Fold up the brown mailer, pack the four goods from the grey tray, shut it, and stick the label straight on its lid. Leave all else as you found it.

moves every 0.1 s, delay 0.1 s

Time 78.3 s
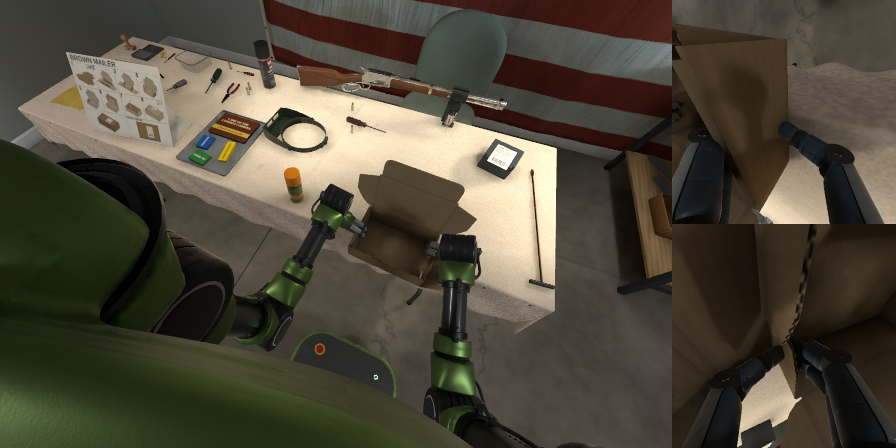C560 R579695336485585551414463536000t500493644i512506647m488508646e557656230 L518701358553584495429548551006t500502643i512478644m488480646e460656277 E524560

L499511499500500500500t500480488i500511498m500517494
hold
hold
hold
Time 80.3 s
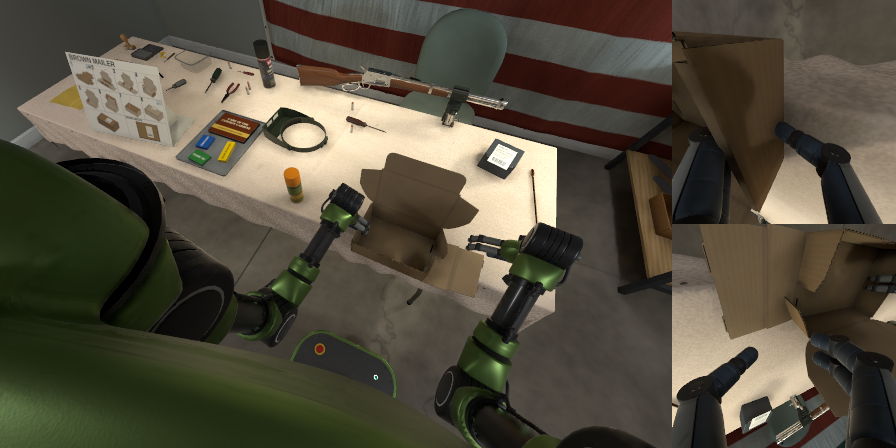C560 R606670325470583547413456522059t500462645i512538646m488539646e566654238 L520701361546589502422539549004t500499642i512477645m488478646e462655279 E524560

R534549493501499522500 L505499511500497500500
R521551497503498523500 L503499507
R508545502506497522500 L501500502501499501500
R498536506508496520500 L499501499501499501500
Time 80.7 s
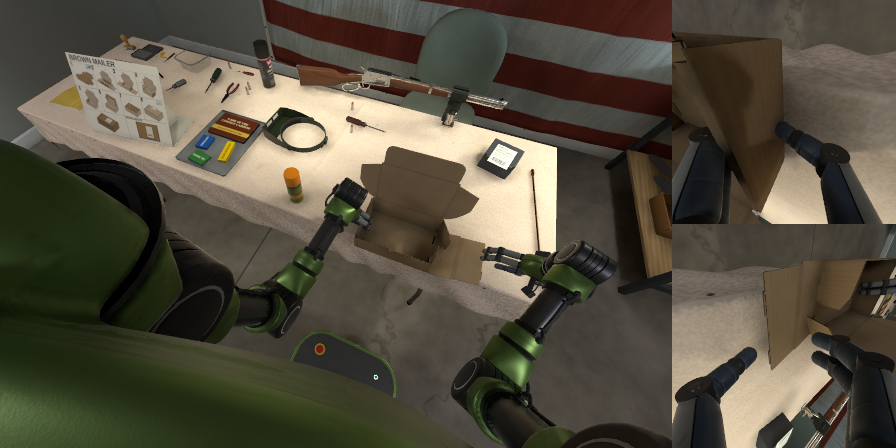C560 R618685323448572547427434521060t500461645i512538646m488538647e574652241 L522700365546589504420539546004t500499642i512476645m488478646e464654283 E524560

R493520509509494515500 L499502498501499501500
R491508511509492510500 L499503498
R492498511508493505500 L499504498500500501500t500487493i500510497m500517495
R493495508506494502500 Lt500485491i500512496m500519494
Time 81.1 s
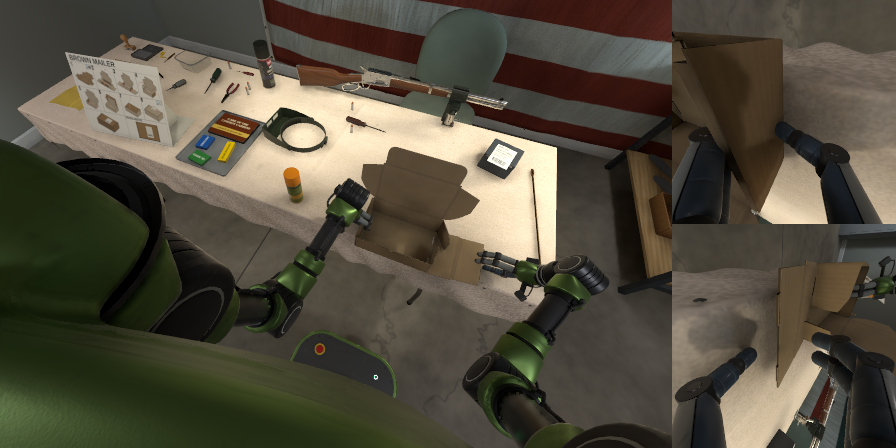C560 R617694326432555548442419509060t500461645i512538646m488538647e580650243 L522701366544589505419537546004t500498642i512476645m488478646e464654283 E524560

R496495505504497500500 L499504498t500483489i500515495m500521492
R498497502 Lt500482488i500516495m500522492
L499504498
hold
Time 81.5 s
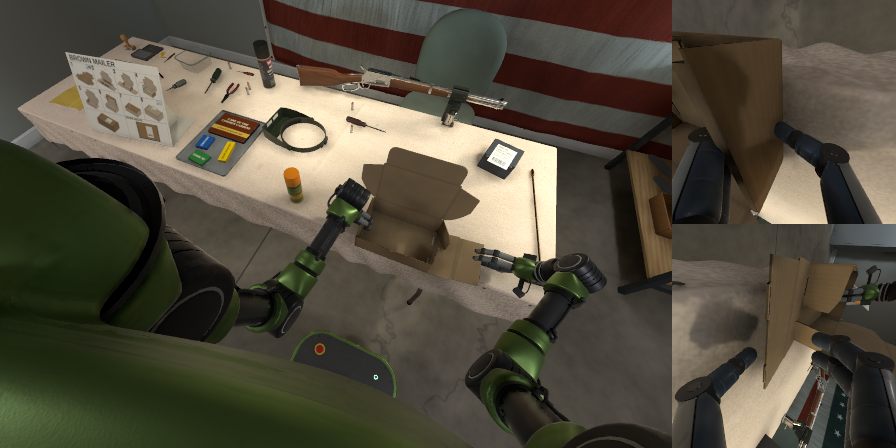C560 R615693328428551548443418501060t500461645i512538646m488538647e581650244 L522701366544590506419537546003t500497642i512476645m488477646e465654283 E524560

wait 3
R499500500
hold
hold
R499499500
hold
hold
R505491497498502495500
R511484495495503490500
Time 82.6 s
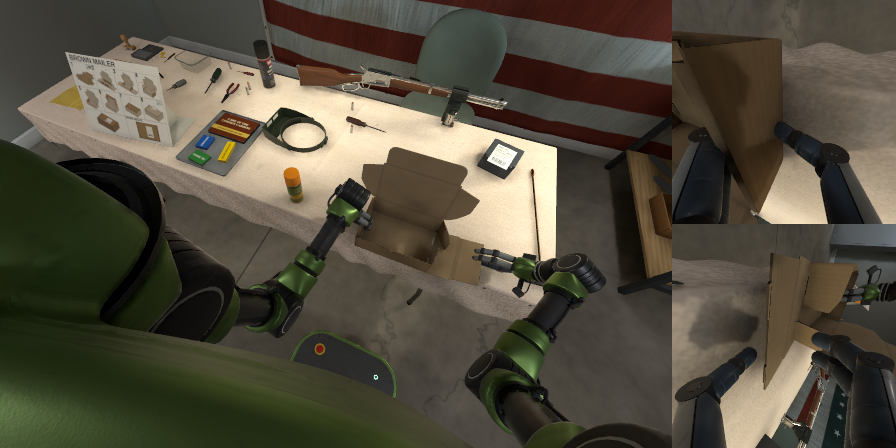C560 R615693328429551548442418501060t500461645i512538646m488538647e580650244 L522701366544590506419537546003t500497642i512476645m488477646e465654283 E524560

R510478497494504488500 Lt500483489i500516494
R503478502495503489500
R489479510498501492500
R476480518500499494500
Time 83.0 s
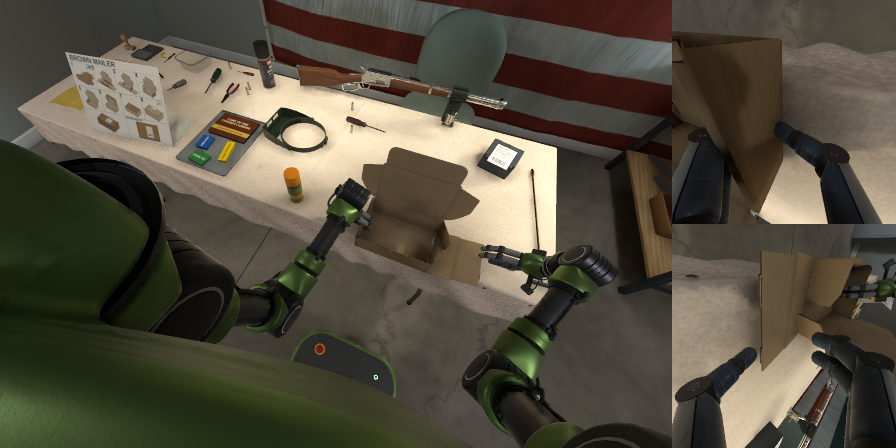C560 R618687328438563547432427508060t500461645i512538646m488538647e579650244 L522701366544590506419537546003t500497642i512476645m488477646e465654283 E524560

R464486527501498497500
R457493533502497500500
R452501537503497502500
R450507537504498503500
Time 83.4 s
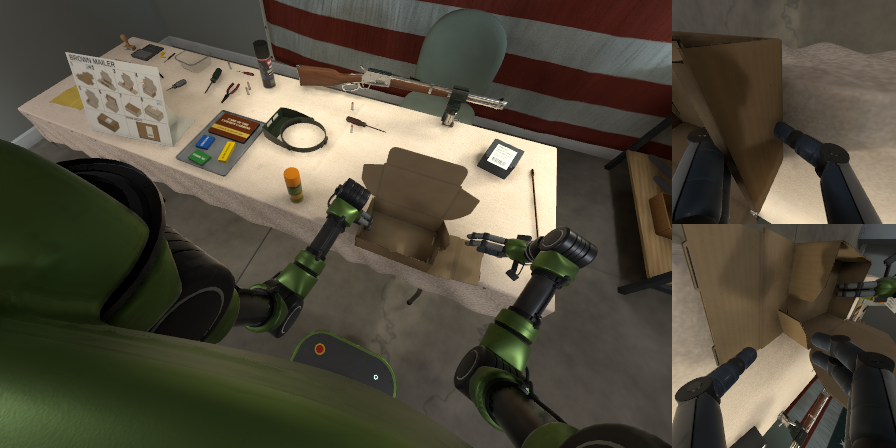C560 R606683337439564547430429506060t500461645i512538646m488538647e575651246 L522701366544590506419537546003t500497642i512476645m488477646e465654283 E524560

R452510532503499503500
R456509524
R465504510499501502500
R473500497497502502500
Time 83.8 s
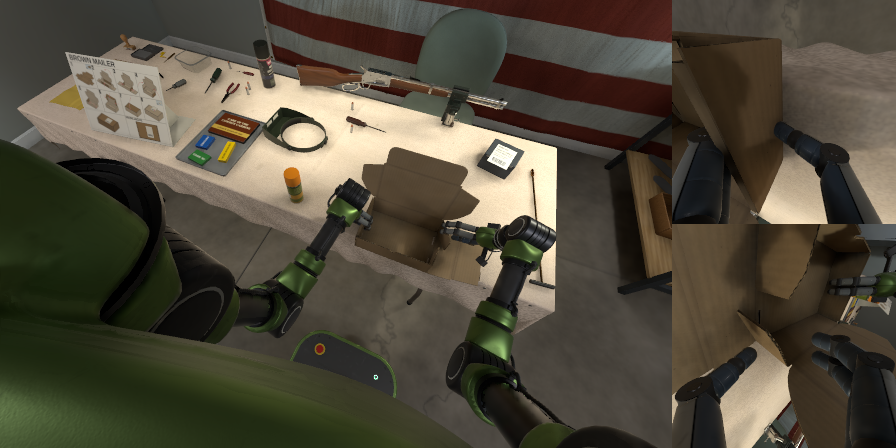C560 R590686348437561547432427503060t500461645i512538646m488538647e571651248 L522701366544590506419537546003t500497642i512476645m488477646e465654283 E524560

R478497492497502501500 Lt500484490i500517494
R480497492497501501500
R481498498499500500500
R482499503500499501500
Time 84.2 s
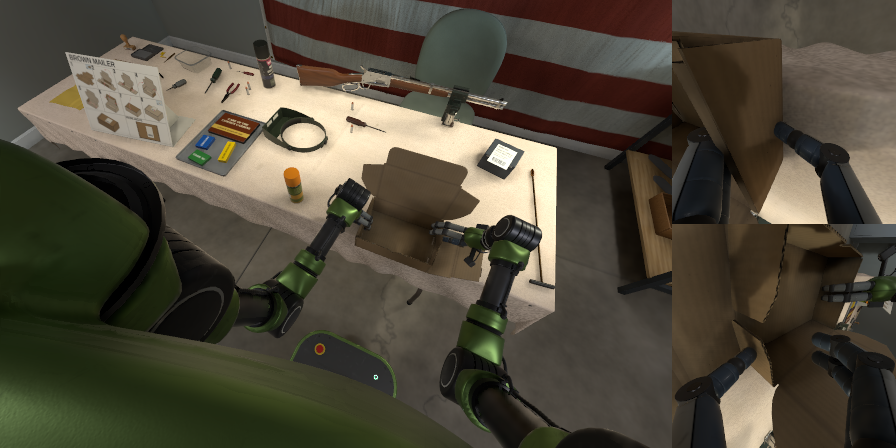C560 R583685346437562547433426507060t500461645i512538646m488538647e568652246 L522701366544590506419537546003t500497642i512476645m488477646e465654283 E524560

R485500505501498501500
R489500504502497502500
R497500502
R504498499501498501500
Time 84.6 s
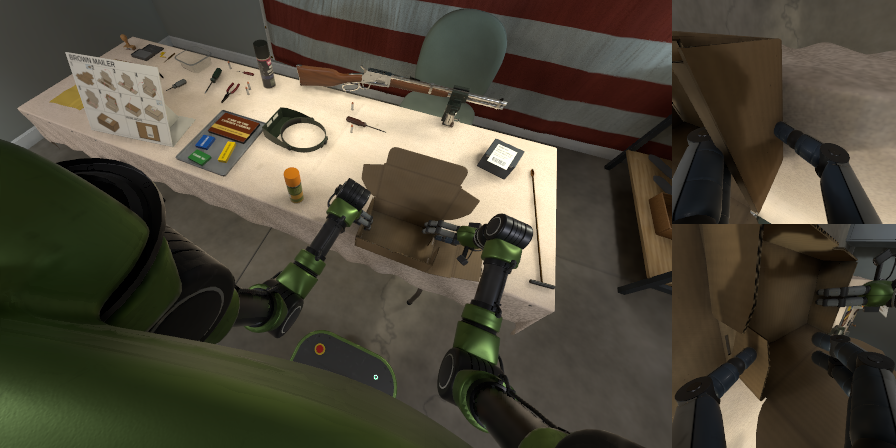C560 R578685348435560546434425505060t500461645i512538646m488538647e566652246 L522701366544590506419537546003t500497642i512476645m488477646e465654283 E524560

R512495496501498500500
R520490492501497500500
R528479487502496499500
R535469482503495497500
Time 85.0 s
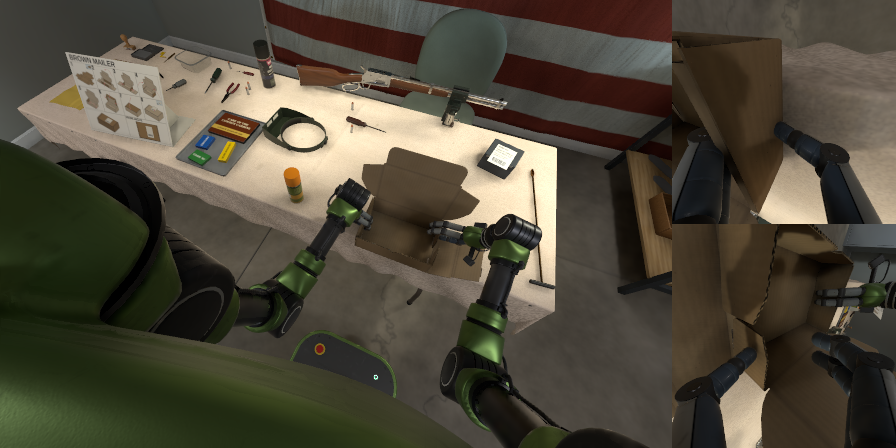C560 R582683346433560545434425502060t500461645i512538646m488538647e568652246 L522701366544590506419537546003t500497642i512476645m488477646e465654283 E524560

R542460476504495495500
R547458472504496494500
R551465469503498495500
R553479469502500497500
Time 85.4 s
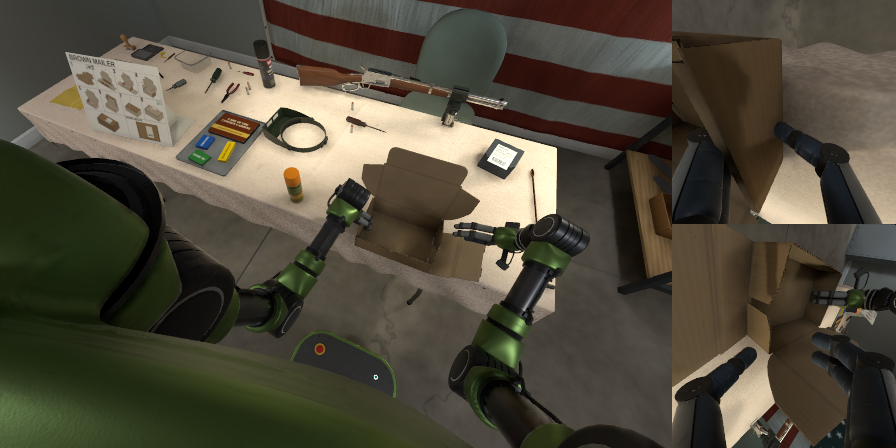C560 R597670338434561544430429495060t500461645i512538646m488538647e573651247 L522701366544590506419537546003t500497642i512476645m488477646e465654283 E524560

R552500470499504501500
R548518472497507505500
R536526478496507507500
R524525485497506506500
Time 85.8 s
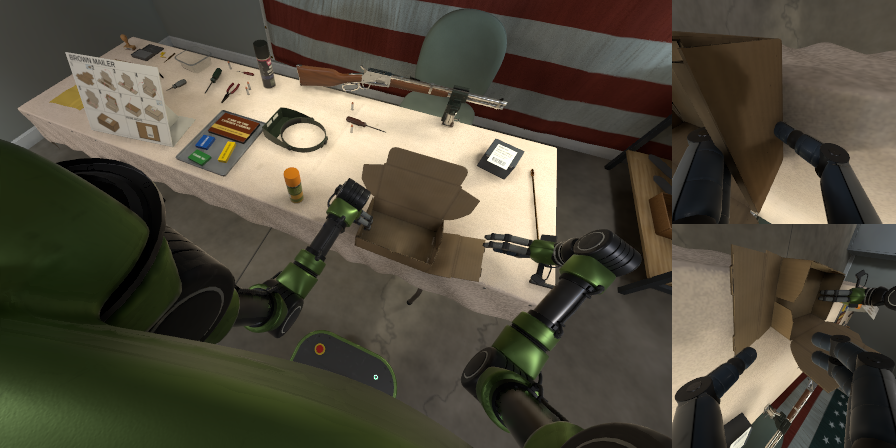C560 R615671328435560547431427499060t500461645i512538646m488538647e579650245 L522701366544590506419537546003t500497642i512476645m488477646e465654283 E524560

R512516492498504504500
R504508496
hold
hold
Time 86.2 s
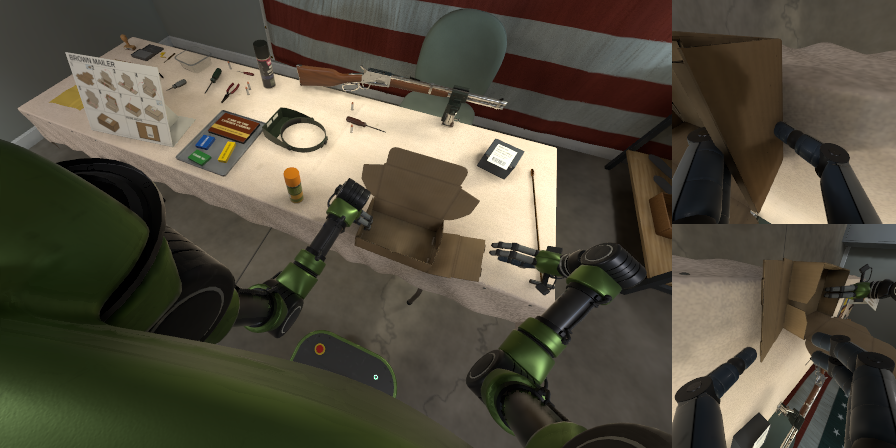C560 R619676325434558548435424504060t500461645i512538646m488538647e581650244 L522701366544590506419537546003t500497642i512476645m488477646e465654283 E524560

hold
R496512499499501502500
R493525497498502504500
R490533497498502505500
R488531498499502505500 Lt500485491
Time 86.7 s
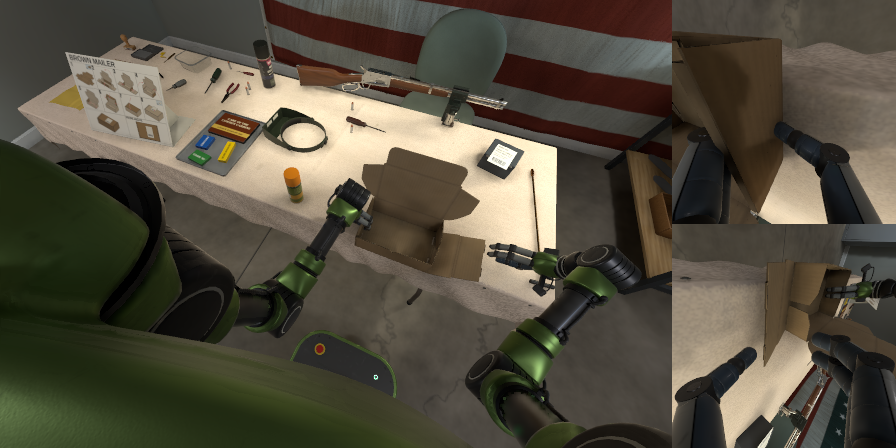C560 R619680325434557548437423505060t500461645i512538646m488538647e580650243 L522701366544590506419537546003t500497642i512476645m488477646e465654283 E524560

R484525501500501506500
R480519504501500506500
R477510506503499506500
R475502507504498505500
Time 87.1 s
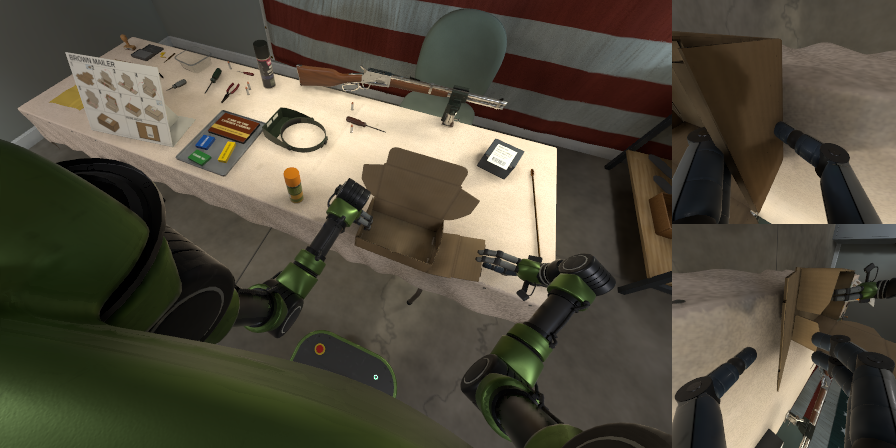C560 R614689325430553549443418506060t500461645i512538646m488538647e578651242 L522701366544590506419537546003t500497642i512476645m488477646e465654283 E524560

R477488507505497504500
R480476506505496503500
R484463505505495501500
R485456505506495500500
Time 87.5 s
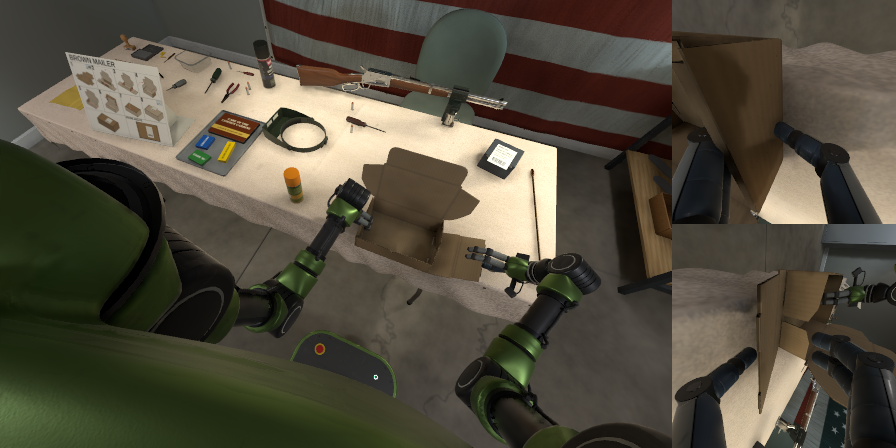C560 R606687328426547549447415501060t500461645i512538646m488538647e575652241 L522701366544590506419537546003t500497642i512476645m488477646e465654283 E524560

R479455507506494501500
R473460509506493503500
R471468510505492504500 L499504498
R475478509504493504500
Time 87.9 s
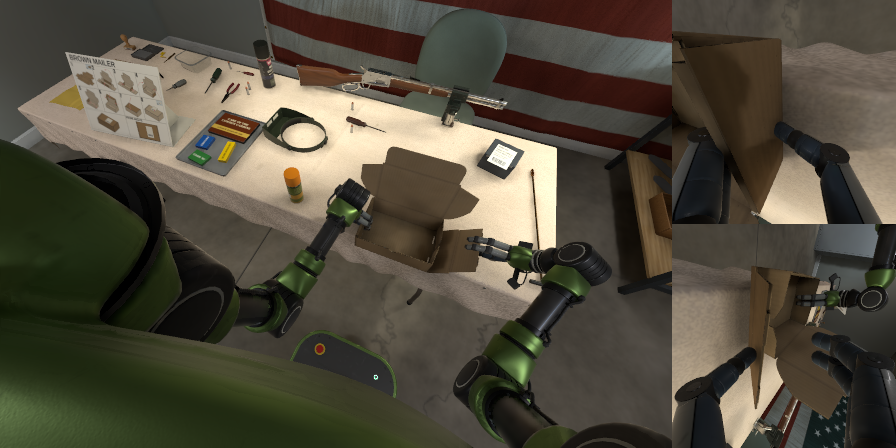C560 R599672330423543547448415491060t500461645i512538646m488538647e575652242 L522701366544590506419537546003t500497642i512476645m488478646e465654283 E524560

R489494504501497503500
R505508499498502502500
R522522492495507500500
R533529488493509498500 Li500518493
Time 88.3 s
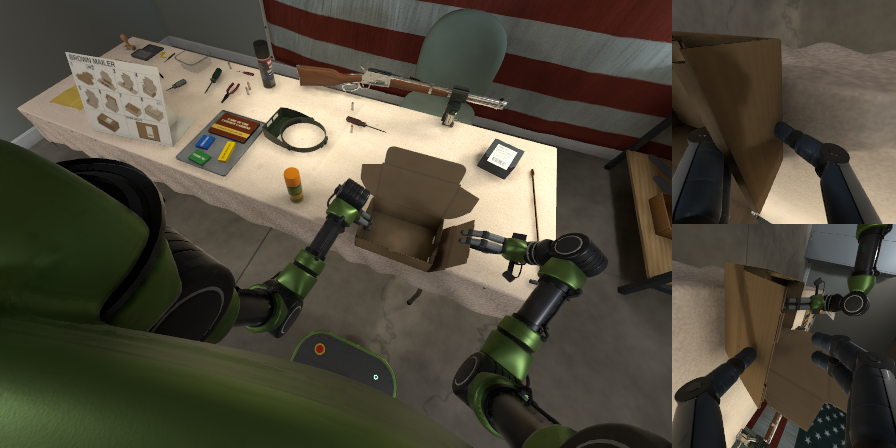C560 R594668332419539544451414487060t500461645i512538646m488538647e575652243 L522701366544590505419537546003t500497642i512476645m488478646e465654283 E524560

R533528488494508497500
R529522491
R528518492498504496500
R532517491498504494500
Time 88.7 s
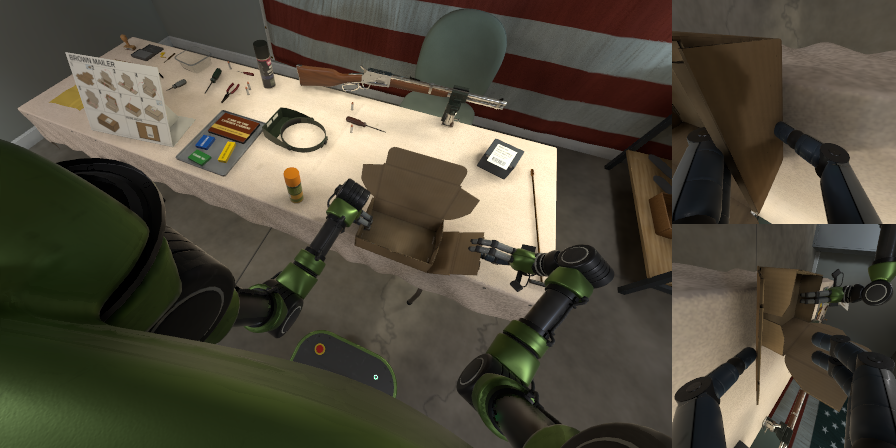C560 R605678329424543548449414497060t500461645i512538646m488538647e577651242 L522701366544590506419537546003t500497642i512477644m488478646e465654283 E524560

R536518489497506492500
R537519489497506491500
R527520491497504492500
R515520496498501493500
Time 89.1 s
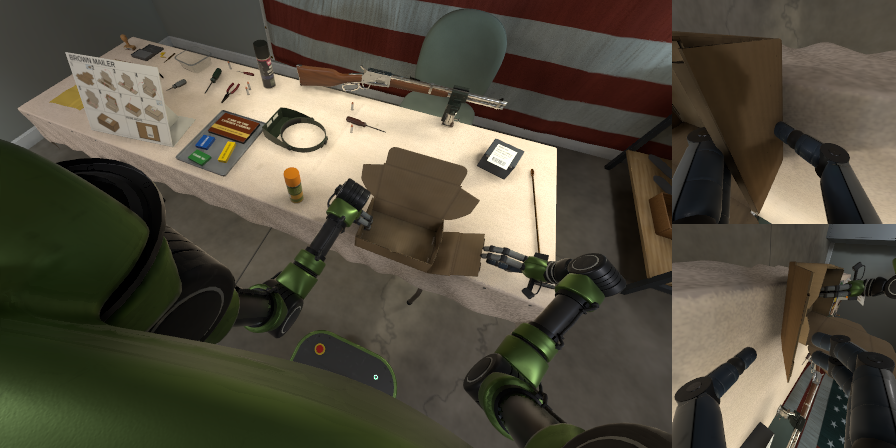C560 R617684325430550551443418503060t500461645i512538646m488538647e580651242 L522701366544590506419537546003t500497642i512477644m488478646e465654283 E524560

R500518502498498496500
R489515506499496498500
R485511507500496500500
R486507506501497501500
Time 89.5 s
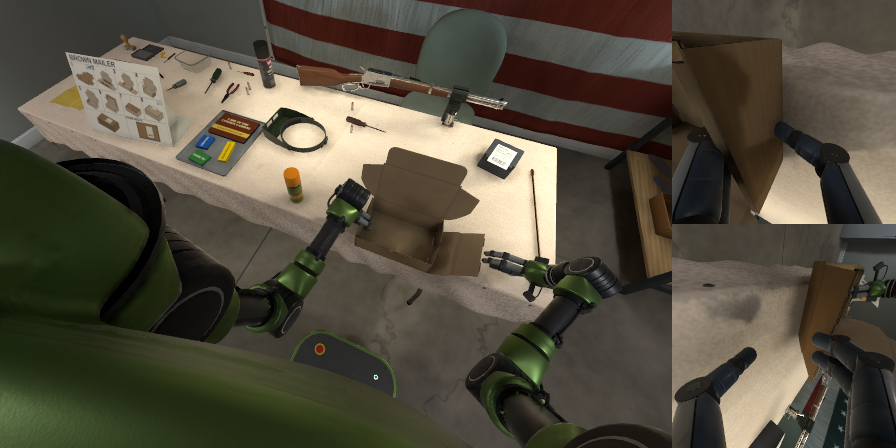C560 R620691325433555549438421504060t500461645i512538646m488538647e580650243 L522701366544590506419537546003t500497642i512477644m488478646e465654283 E524560

R490503503500498501500
R495501501500499500500
hold
hold
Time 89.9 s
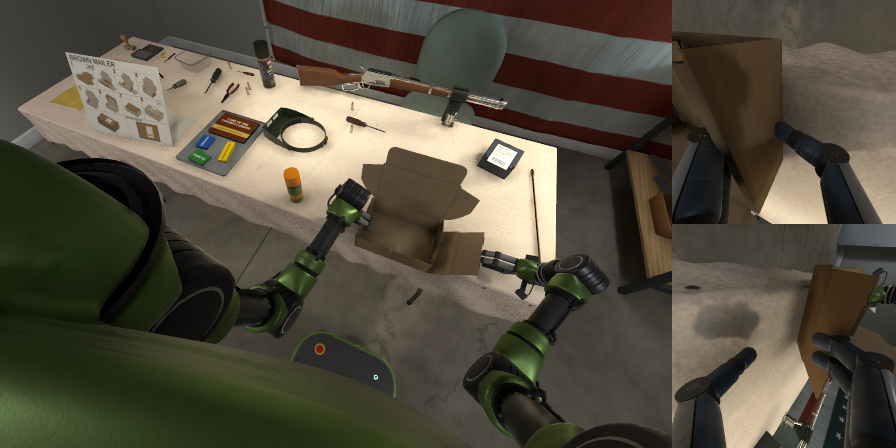C560 R616693327431554547439421502060t500461645i512538646m488538647e579650243 L522701366544590506419537546003t500497642i512477644m488478646e465654283 E524560

hold
R492493504502500505500
R485486509504500509500
R479481513505499511500
R475479514504498509500
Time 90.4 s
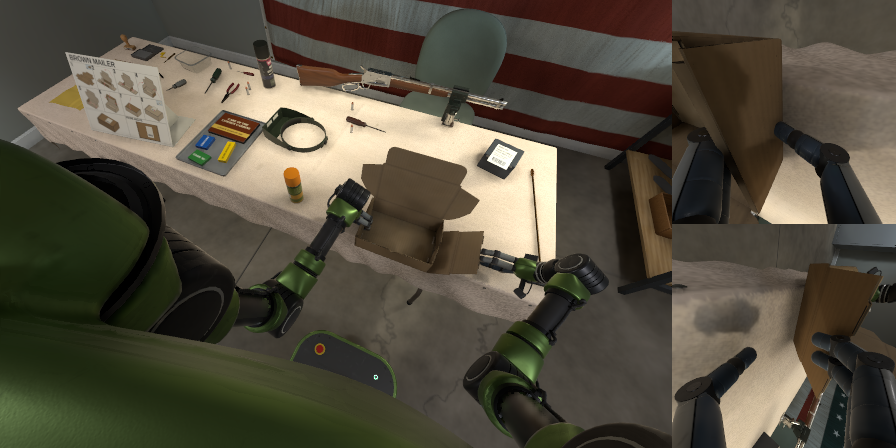C560 R614691328429550549443418500060t500461645i512538646m488538647e579650243 L522701366544590506419537546003t500497642i512477644m488478646e465654283 E524560

R471476514503497506500 Lt500486492
R467475514501497502500
R465478514500498499500
R464483515498499496500
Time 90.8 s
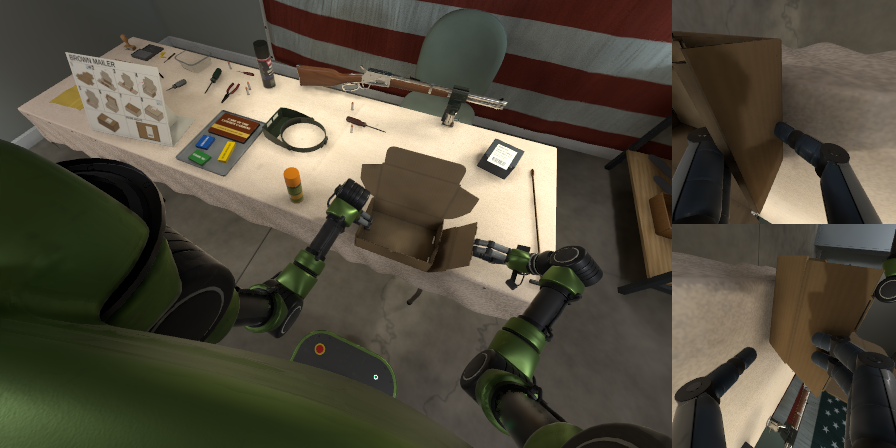C560 R605683333424543548449414496060t500461645i512538646m488538647e578651244 L522701366544590506419537546003t500498642i512477644m488478646e465654283 E524560

R465489514497500494500
R467495513497501493500m500501500
R469500512499502494500
R471503512500502496500
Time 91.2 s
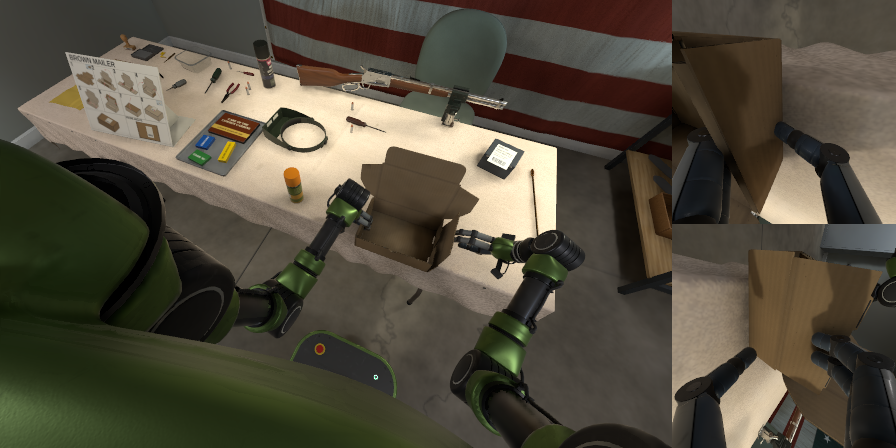C560 R593679338426549547444417498060t500461645i512538646m488537647e573652244 L522701366544590506419537546003t500498642i512477644m488478646e465654283 E524560

R475506510502502496500
R479509509504502494500
R484511507505503492500
R488513505504503490500i500501501
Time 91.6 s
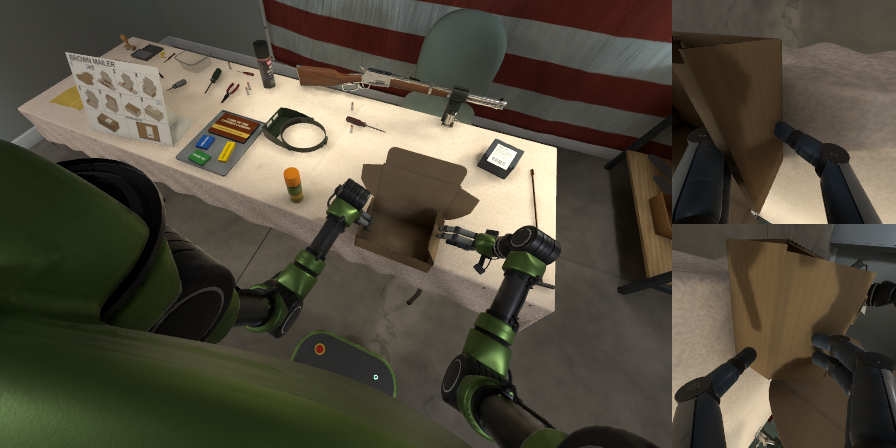C560 R585681342430552549439421498060t500461645i512538646m488538647e568653242 L522701366544590506419537546003t500498642i512477644m488478646e465654283 E524560

R490513504502504488500
R492513502499504487500
R494512501497505487500
R496511500495505488500
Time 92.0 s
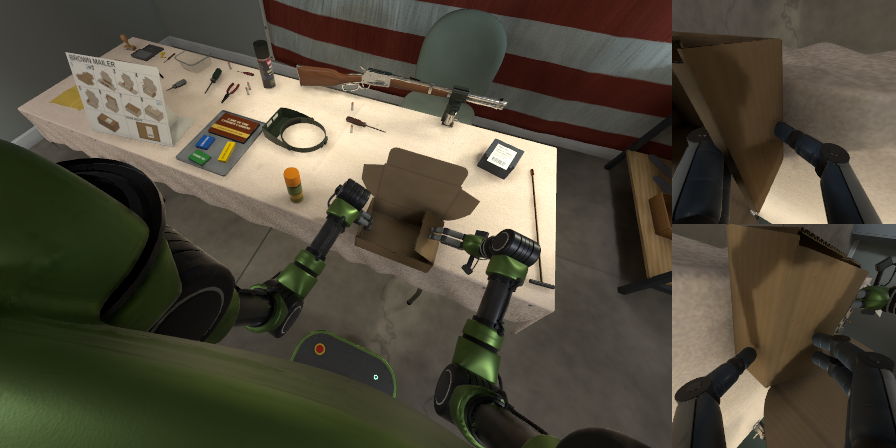C560 R582685343439559553430429499060t500461645i512539647m488538647e564654238 L522701366544590506419537546003t500498642i512477644m488478646e465654283 E524560

R497508499496504491500
R498506499497503494500i500499500
Ri500498500
R500502500499501498500
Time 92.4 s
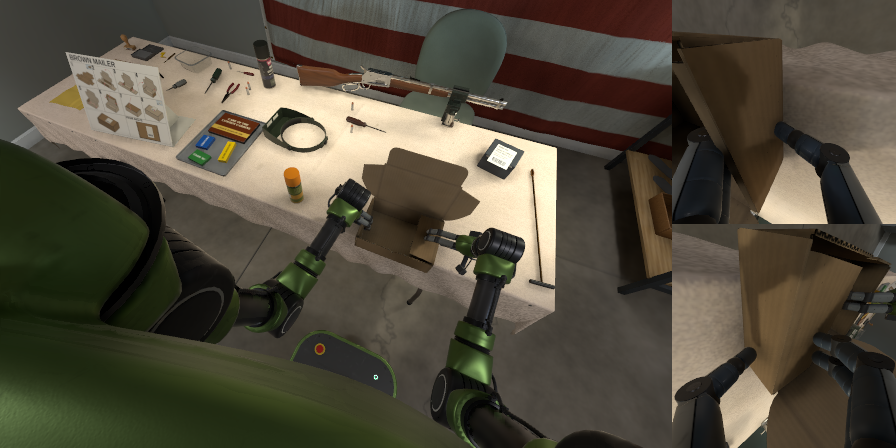C560 R581689343449568553422437505061t500461645i512540647m488538647e562655237 L522701366544590506419537546003t500498642i512477644m488478646e465654283 E524560

R500500500i500497500
hold
hold
R497504499496503492500t500505500i500499500m500495500
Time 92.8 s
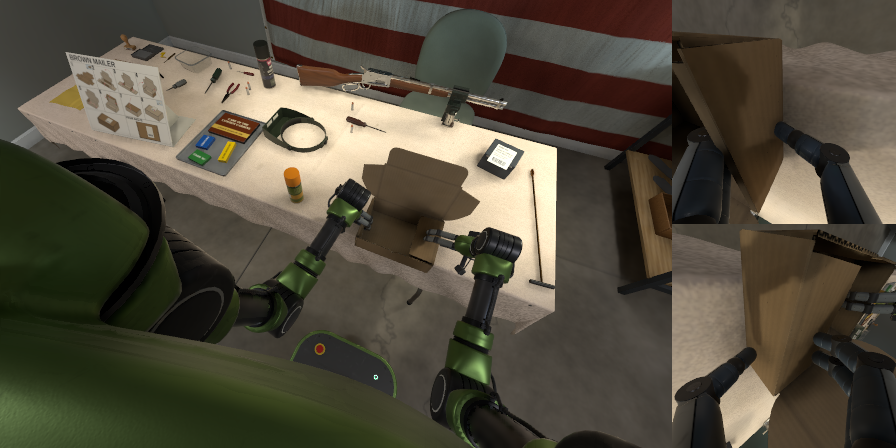C560 R581689343450569553422438507061t500461645i512540647m488538647e562655237 L522701366544590506419537546003t500498642i512477644m488478646e465654283 E524560

R495508498493506485500i500500499
R494510498492507483500t500505500i500500499m500495500
R495510497493507484500t500505500i500499500m500495500
R497509497493507487500t500505500i500499501m500495500
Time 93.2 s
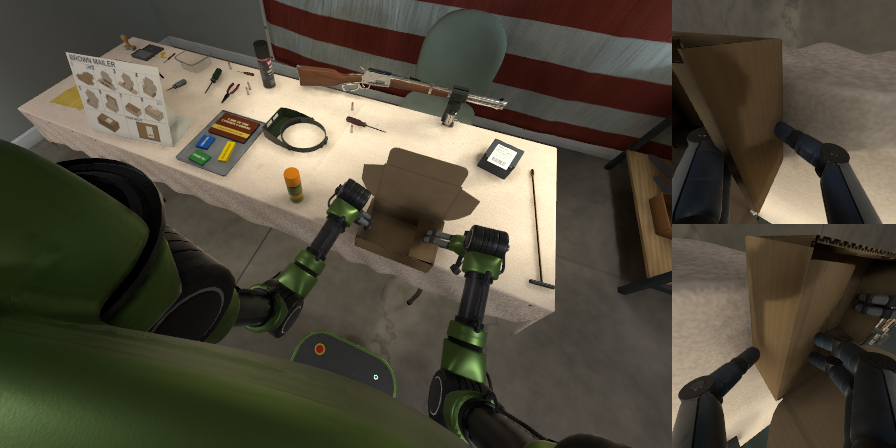C560 R580691343462578550415449514055t500465645i512541646m488534647e560655237 L522701366544590506419537546003t500498642i512477644m488478646e465654283 E524560

R499509496492506489500t500505500i500499501m500495500
R500510496491506490500t500505500i500500501m500500499
R501511497489506489500t500505500m500501500
R500512497488505489500t500505500
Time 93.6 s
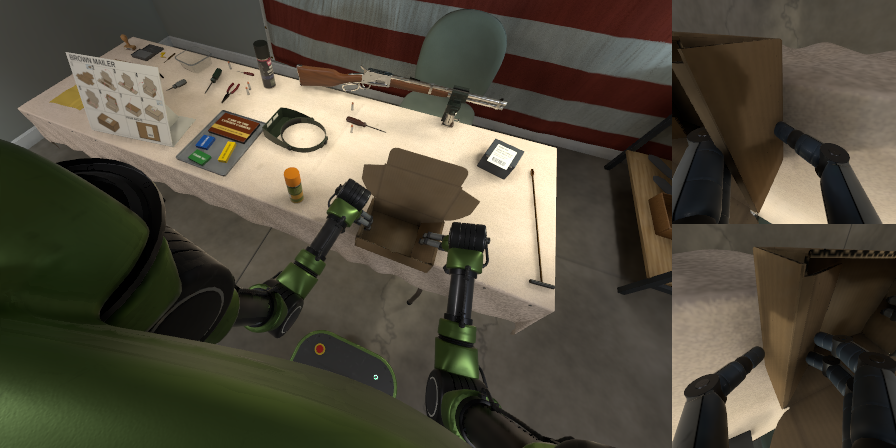C560 R580694342477586546410463525048t500471645i512541647m488531647e559655238 L522701366544590506419537546003t500498642i512477644m488478646e465654283 E524560

R499511498488504488500t500505500m500500501
R499510498489504489500t500505500m500499500
R499507499490503489500t500505500m500499500
R500504499492502492500t500505500m500499500
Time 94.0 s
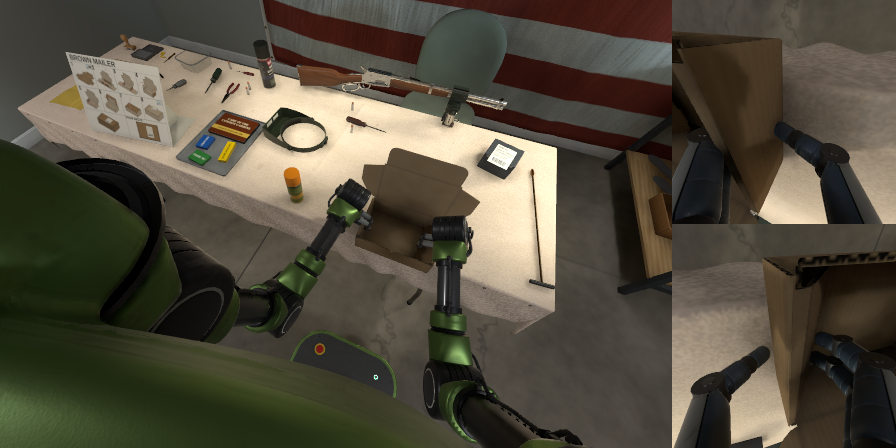C560 R581698341491593534408479534044t500477645i512541647m488536647e558654243 L522701366544590506419537546003t500498642i512477644m488478646e465654283 E524560

R502502498494502495500t500505500m500499500
R503500498t500505500m500499500
R504500498t500505500m500499500 Li500519492
R503499499500500501500t500505500m500499500
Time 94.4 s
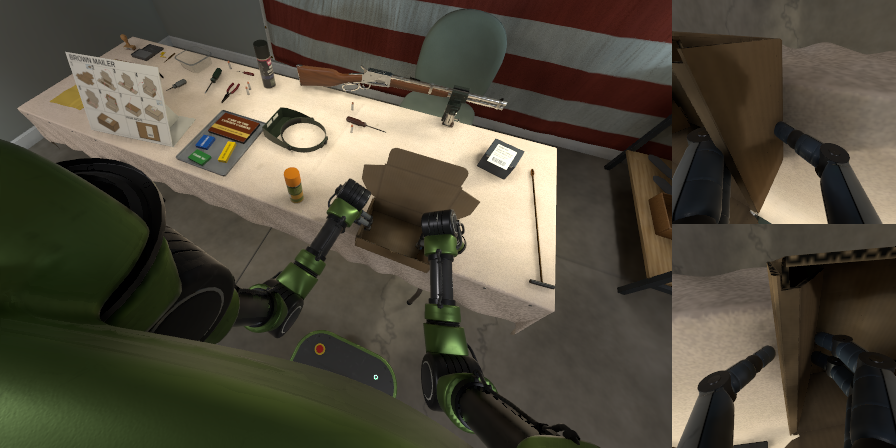C560 R581699340499596527408488537039t500483645i512541647m488537647e558653246 L522701366544590506419537546003t500498642i512477644m488478646e465654283 E524560

R503499499501499502500t500505500m500499500
R502499499502499503500t500505500m500499500
R502499499502499504500t500505500i500500499m500499500
R502498499502499505500t500505500m500500499
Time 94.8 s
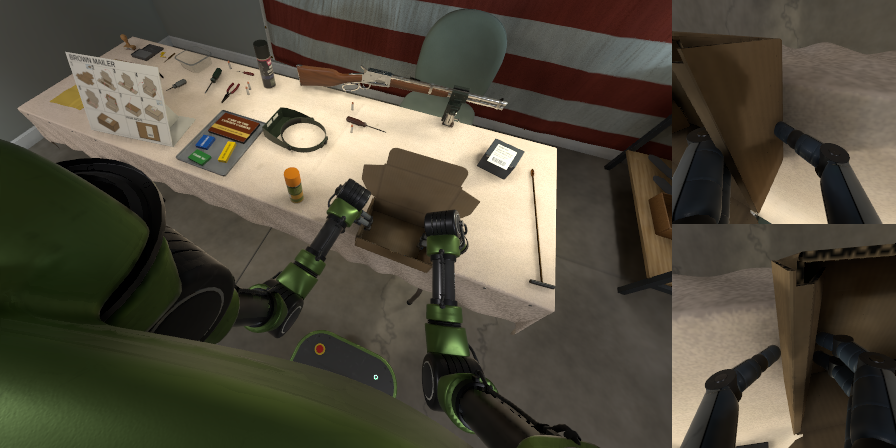C560 R582699340497596528408486537035t500488645i512542647m488539647e558653245 L522701366544590506419537546003t500498642i512477644m488478646e465654283 E524560

R502498499502499505500t500501500
R502497498503498506500t500509495i500491499m500490498
R502497499503498506500t500517490i500481498m500480497
R502497499503498506500t500523485i500475496m500474495
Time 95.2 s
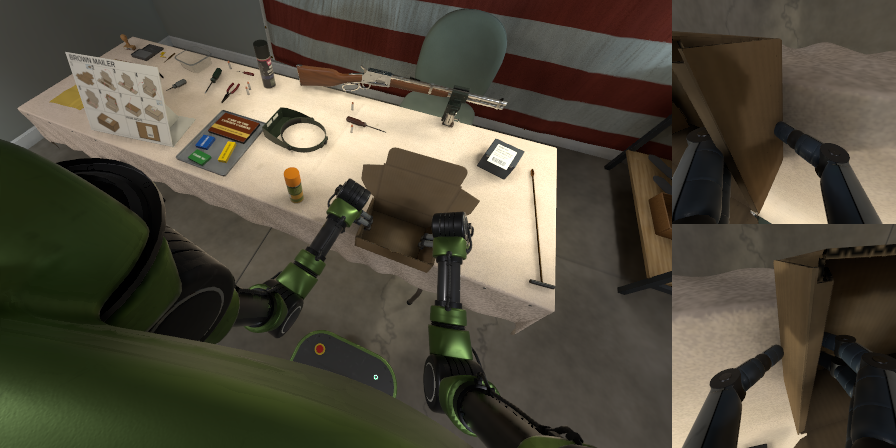C560 R583698340491595530408480535032t500492645i512543646m488540646e559653244 L522701366544590506419537546003t500498642i512477644m488478646e465654283 E524560

R501498499502499505500t500519488i500482497m500480496
R500498499502499504500t500520489i500482497m500480496
R500498499502499503500
Rt500519490m500479495
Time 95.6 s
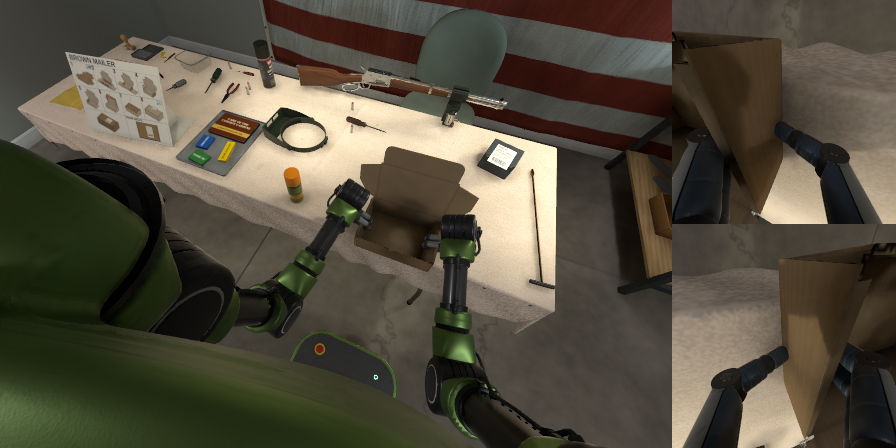C560 R583698339484593533409473533019t500497641i512535646m488533646e559654243 L522701366544590506419537546003t500498642i512477644m488478646e465654283 E524560

Ri500482496
R499500500
hold
hold
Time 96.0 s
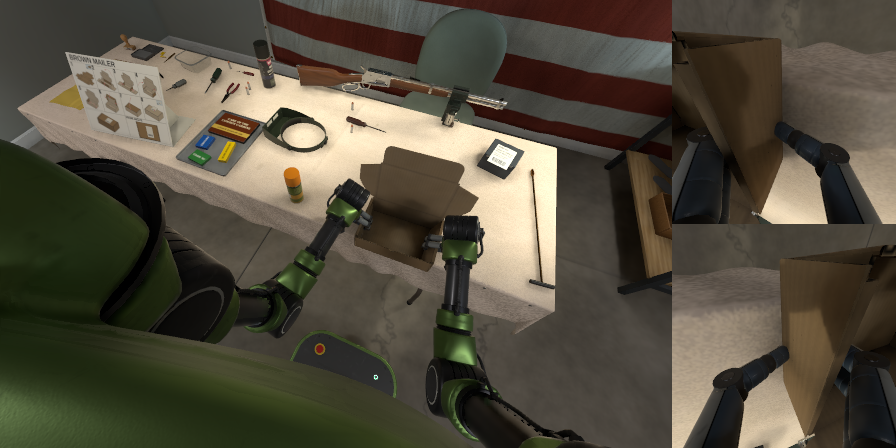C560 R583697339483593534409472532018t500498642i512535646m488533646e560654243 L522701366544590506419537546003t500498642i512477644m488478646e465654283 E524560

hold
R499500500499501498500t500509495i500491498m500489498
R498500500498501496500t500500499i500500501m500500501
R497501500497502495500t500499500i500502500m500502500
R497501500497502494500t500498500i500503500m500503500
